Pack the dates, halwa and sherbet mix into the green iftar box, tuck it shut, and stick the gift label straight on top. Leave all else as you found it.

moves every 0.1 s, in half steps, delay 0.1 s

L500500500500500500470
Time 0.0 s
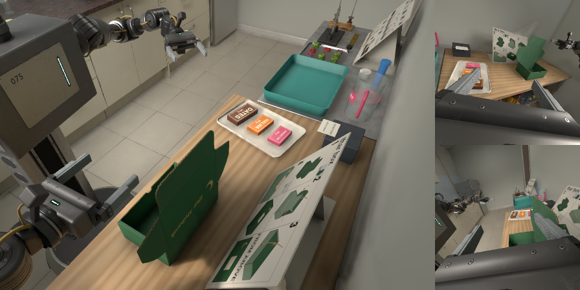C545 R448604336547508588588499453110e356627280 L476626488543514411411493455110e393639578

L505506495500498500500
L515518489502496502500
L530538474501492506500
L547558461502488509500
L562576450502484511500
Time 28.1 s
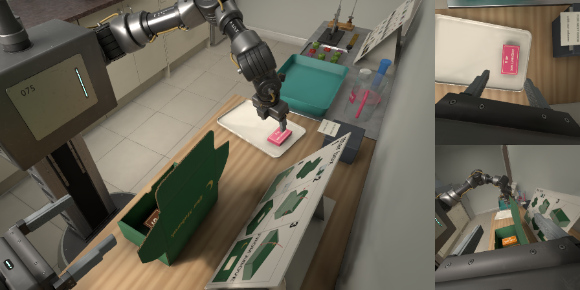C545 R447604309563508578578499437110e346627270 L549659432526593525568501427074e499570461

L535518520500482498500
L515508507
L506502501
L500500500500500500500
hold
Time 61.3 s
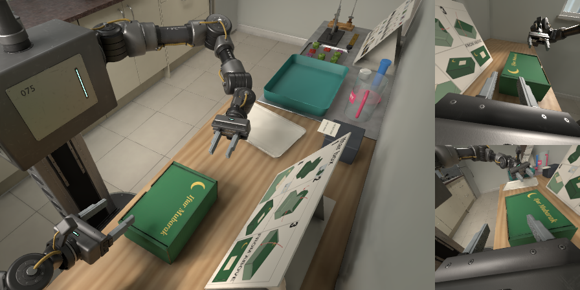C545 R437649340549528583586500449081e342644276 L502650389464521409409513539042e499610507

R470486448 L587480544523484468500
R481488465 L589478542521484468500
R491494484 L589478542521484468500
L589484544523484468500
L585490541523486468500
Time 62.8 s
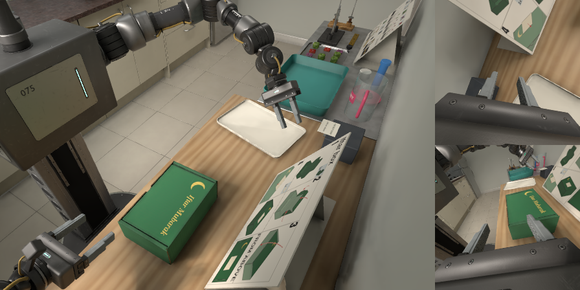C545 R431646329548528583586500450081e333638274 L561650418536568436428563528042e497586509

L573516541523484468500
L569514538521484470500
L564512537518486473500
L551510528515490479500
L535506520512492484500
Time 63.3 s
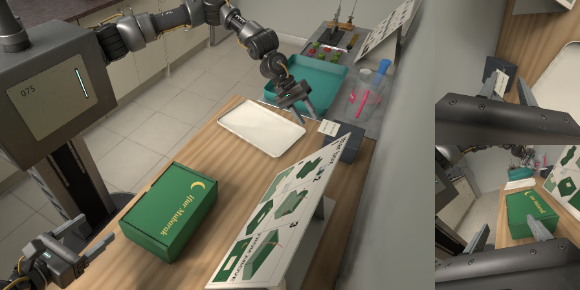C545 R431646329548528583586500450081e333638274 L578653428559566454441575532042e499588505

L516504510
R498500500 L505500503
hold
hold
hold
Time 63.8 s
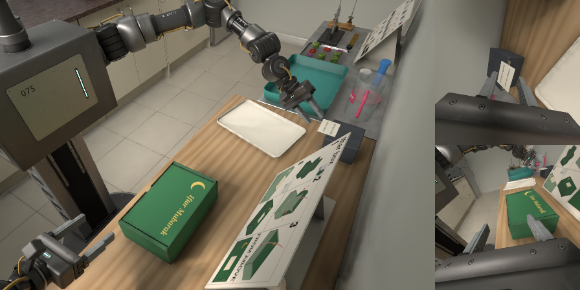C545 R431646329548528583586500450081e333638274 L583654431565564460445577534042e499588504

L505508497500500500497
L512516492500500500494
L521526486
L528532484
L528532484
L525524487500500500476
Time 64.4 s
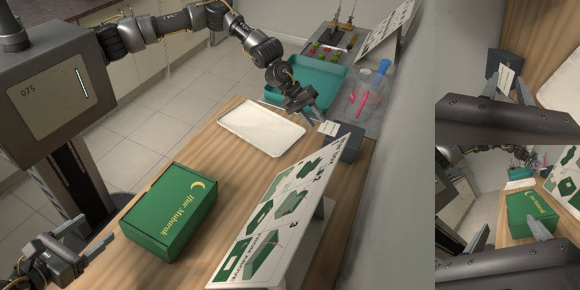C545 R431646329548528583586500450081e333638274 L586659428565564460445577534036e501591499

L516514491
hold
hold
hold
L498498502500500500488
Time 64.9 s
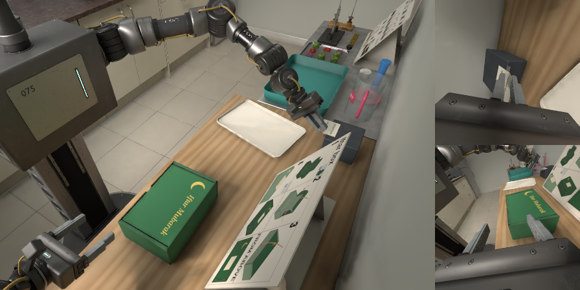C545 R431646329548528583586500450081e333638274 L590662426565564460445577534012e503594495

hold
hold
hold
L500496500496500501500
L502496500491500504500
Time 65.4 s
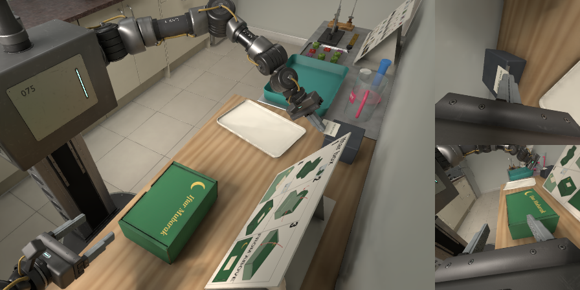C545 R431646329548528583586500450081e333638274 L590662426565565460445576534000e503594495

L502494502484500509500
L502494502477500513500
L502492502470500516500
L502492502467500517500
L501492504467500517500
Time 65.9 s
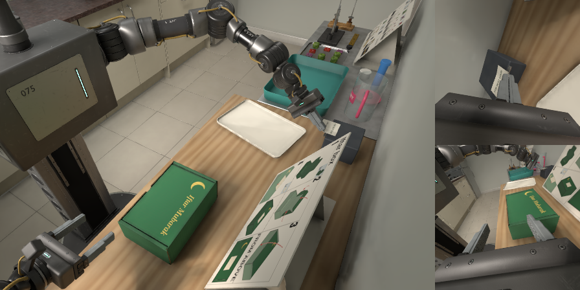C545 R431646329548528583586500450081e333638274 L590662427558563449437575521000e502596498

L503490505467500517500
L503488505472500514500
L503484505479500510500
L503476505489498506500
L505466507
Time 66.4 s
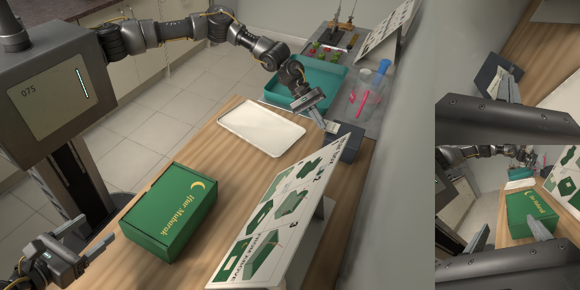C545 R431646329548528583586500450081e333638274 L590661427549558435427568505000e502601501

L505460507
L503468507
L502488502
hold
hold
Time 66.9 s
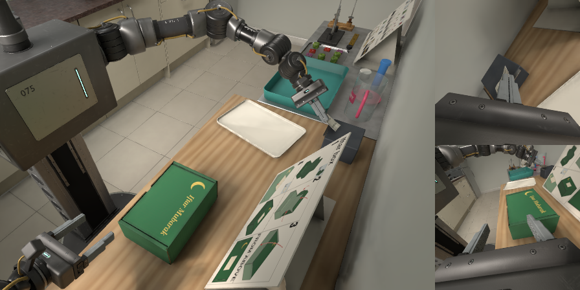C545 R431646329548528583586500450081e333638274 L591654428550557435427568504000e501599503

L500498502
hold
L500498500
L495490497502502500500
L489476495504502501500
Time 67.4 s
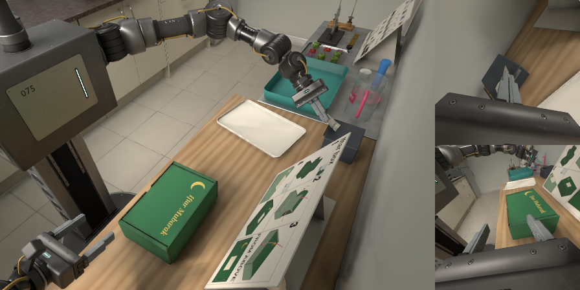C545 R431646329548528583586500450081e333638274 L591654429550557435427568504000e501599503

L474456488506502501500
L459444481510500502500
L437450468512500503500
L419464458514502503500e487452513
L404486450514504503500e490460508
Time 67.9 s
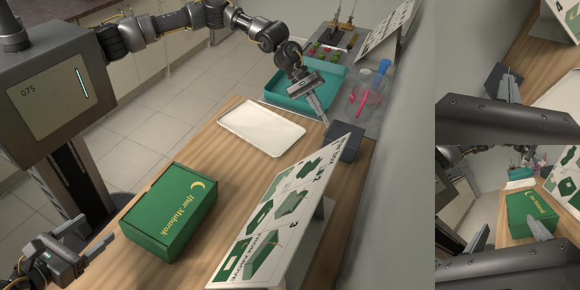C545 R431646329548528583586500450081e333638274 L582644424549562439426567509000e499591505

L396496444514502503500e494466499
L390504443514502503500e498474491
L388502440514502503500e500472482
L388500440512502503500e503466470
L390502441514502503500
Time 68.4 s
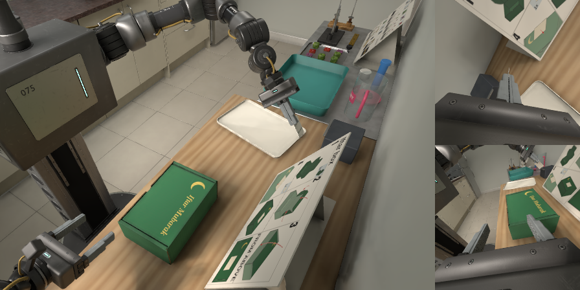C545 R431646329548528583586500450081e333638274 L556643411546569445425564517000e498583505

L390502441514504503500
L393504439514504503500
L399504437514502503500
L404504434514502503500e503456404
L411504431514502503500e497452395
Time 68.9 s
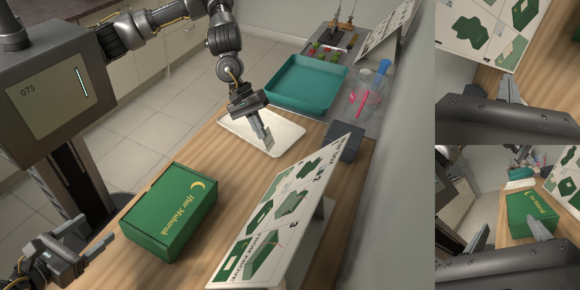C545 R431646329548528583586500450081e333638274 L531644396544576452424560525000e499574491

L413504432514502503500e490454389
L413504432514502503500e485458384
L413504432512502503500e477464382
L413502430514502503500
L411504429513502505500
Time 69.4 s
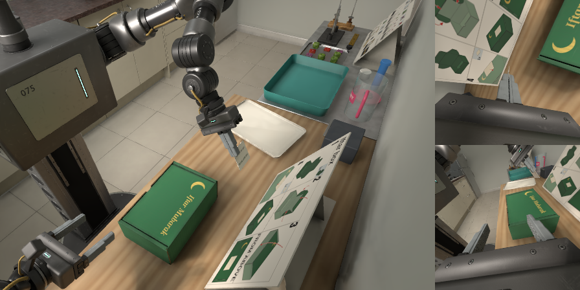C545 R431646329548528583586500450081e333638274 L510645380542581460424556533000e497564464

L411502429514502503500
L413504432512502503500
L415502432512502503500
L413504432514502503500e437484394
L413504432514502503500
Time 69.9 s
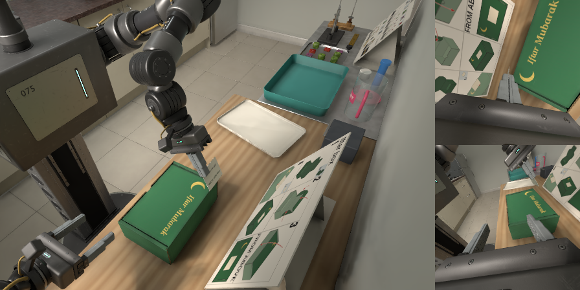C545 R431646329548528583586500450081e333638274 L489646363539586468423550540000e486559437

L413504432512502503500
L414502434512502503500
L423502440512502503500
L441502454
L458502468506500501500
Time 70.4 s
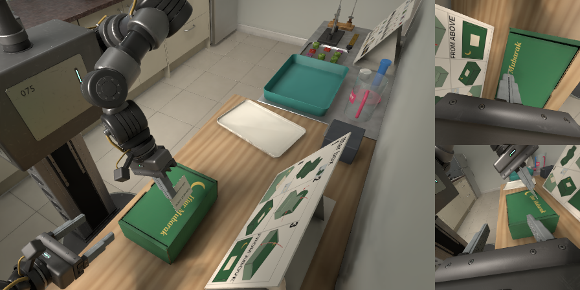C545 R431646329548528583586500450081e333638274 L469646348537590477422543546000e470558414

L481500484
hold
L500498500
hold
hold
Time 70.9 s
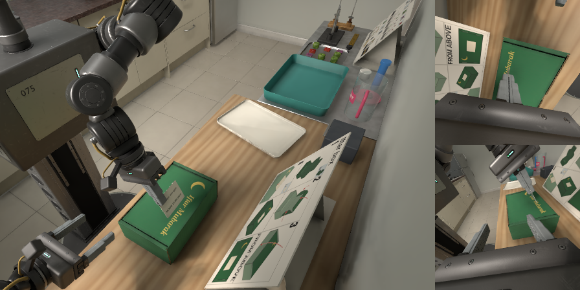C545 R431646329548528583586500450081e333638274 L465646344537591479422542546000e464559409

L498510502
L491522504
L481534510
L476538515
L474538517500502500500
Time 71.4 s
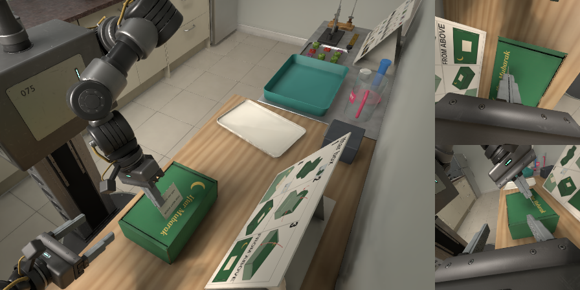C545 R431646329548528583586500450081e333638274 L463651346537591479422542546000e464560408

L476536515
L483532511
L488528508
L495520503
L497512503
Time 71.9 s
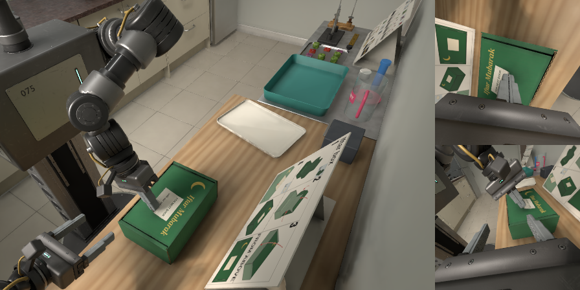C545 R431646329548528583586500450081e333638274 L458659348536591478423542547000e465565405

L500506502
hold
hold
hold
L500500500500500500512
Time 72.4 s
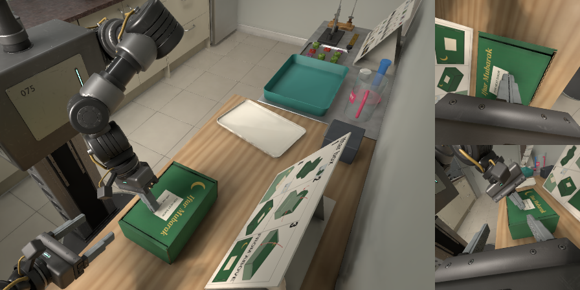C545 R431646329548528583586500450081e333638274 L458660348536591478422542547000e465566404

hold
hold
hold
L498496502
L497488503
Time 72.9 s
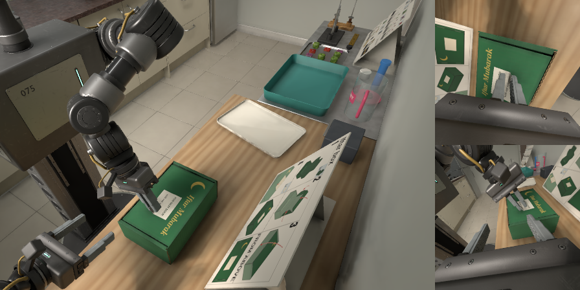C545 R431646329548528583586500450081e333638274 L458660348536591478422542547012e465566404

L493480505
L488474510
L490476508499500506500
L505482505495502515500
L520490502492504527500
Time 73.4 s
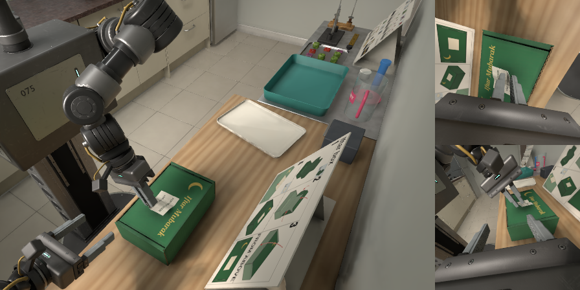C545 R431646329548528583586500450081e333638274 L456655350535591478422541547012e464563406

L530494503492506535500e581512571
L534492501491506539500
L534490503489506539500
L527494508489506539500
L520504519489506539500
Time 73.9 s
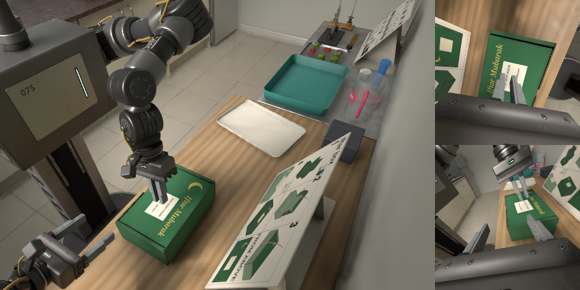C545 R431646329548528583586500450081e333638274 L463653350506595470415521548012e482566422

L515514526489506539500
L512518529490506537500
L507522524492506525500
L505522515497502514500
L501522506
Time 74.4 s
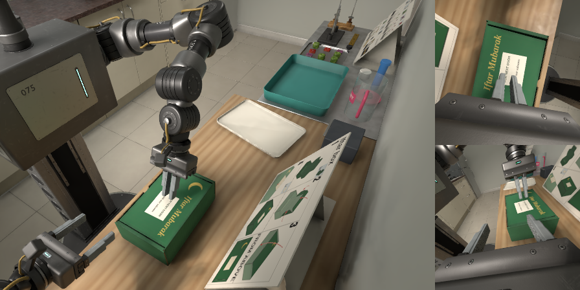C545 R431646329548528583586500450081e333638274 L466657356479591463414501551012e496578439

L500518500
L500516500
L502514500
L500504500
L498488498
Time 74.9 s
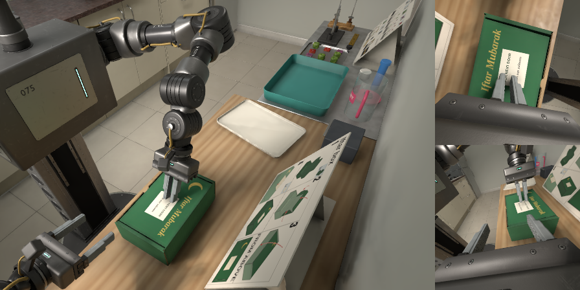C545 R431646329548528583586500450081e333638274 L467660356478591464414500551012e497581440

L492484488
L482486469
L479498467
L485508476
L494514490
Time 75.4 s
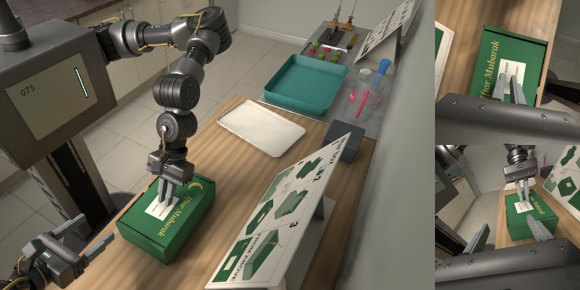C545 R431646329548528583586500450081e333638274 L463659351479591464414500551012e495580435

L500516498
L500506500
L498490500
L492484488
L482486469
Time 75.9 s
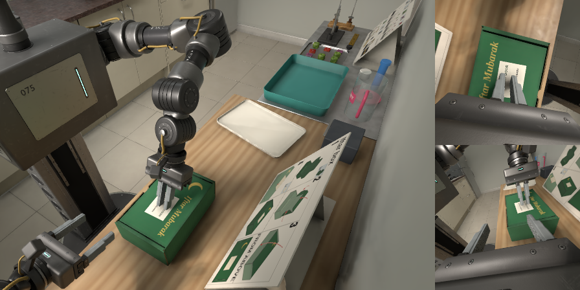C545 R431646329548528583586500450081e333638274 L463660350479591464414500551012e495582434

L479498465
L485508476
L494514490
L500514498
hold
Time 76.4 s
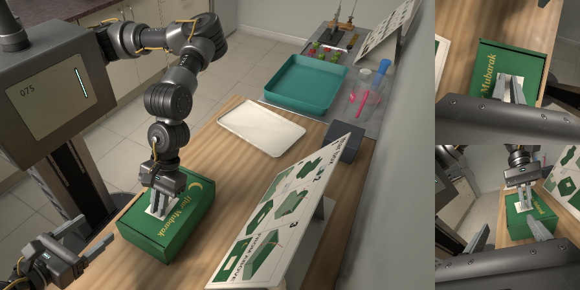C545 R431646329548528583586500450081e333638274 L460660345479591464414500551012e492582428

L500496502
L502486502
L503472505
L505472507
L501482506
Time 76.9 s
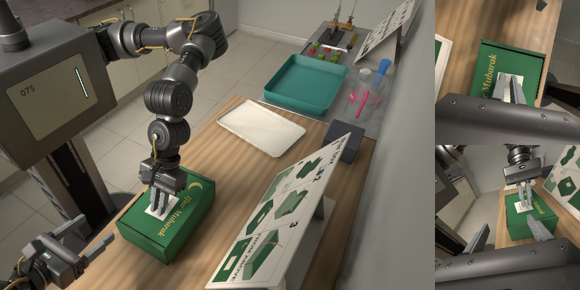C545 R431646329548528583586500450081e333638274 L460657345479591464414500551012e492581429

hold
hold
hold
hold
L508484512500500500540
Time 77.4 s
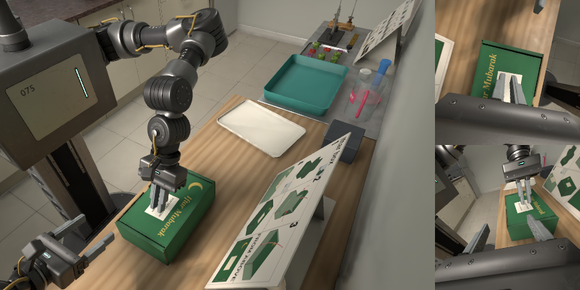C545 R431646329548528583586500450081e333638274 L460656346479591464414500551012e492579430

L515468526500500500540
L528448547500500500540e514460558
L539442566500502500540
L549444583500500500535
L553454592
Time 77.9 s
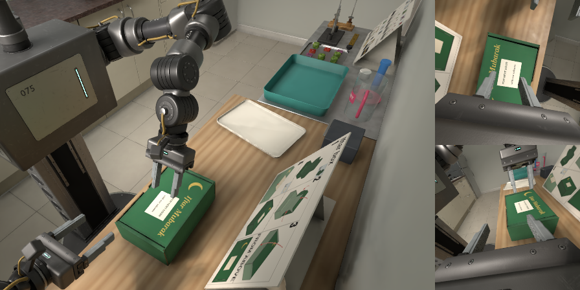C545 R431646329548528583586500450081e333638274 L466646356479591463414501551056e494573439

L555462594
L555464592
L544470577
L531480554
L516490528
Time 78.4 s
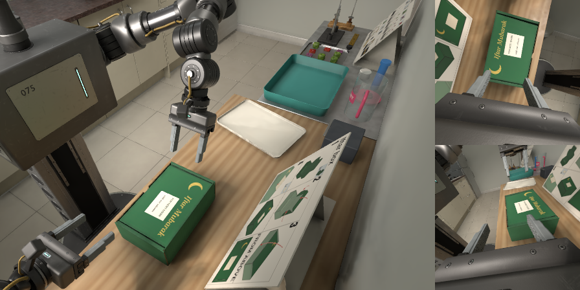C545 R431646329548528583586500450081e333638274 L478638376479590463414501551069e499569463

L506496510
hold
L500500500
hold
hold
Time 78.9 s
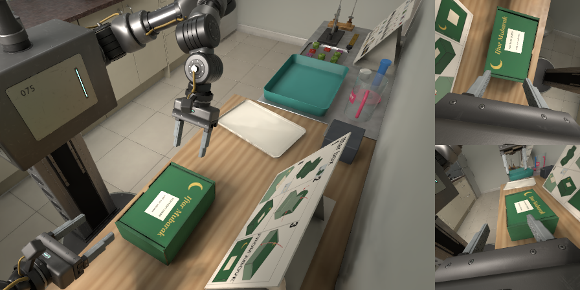C545 R431646329548528583586500450081e333638274 L480637378479591464414500551069e499568467

hold
hold
hold
hold
hold
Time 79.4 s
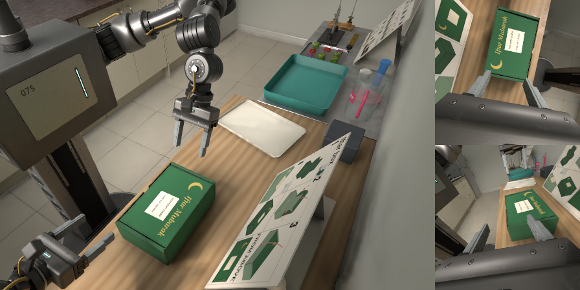C545 R431646329548528583586500450081e333638274 L480637379479591464414500551069e499568467

hold
hold
hold
hold
hold
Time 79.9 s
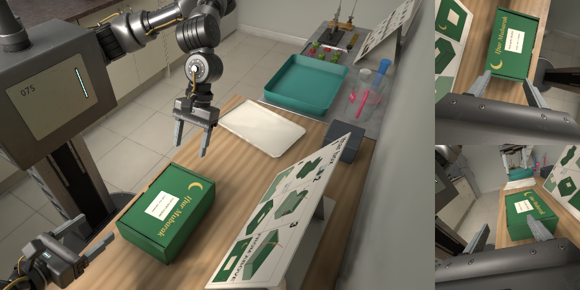C545 R431646329548528583586500450081e333638274 L480637379479591464414500551069e499568467

done
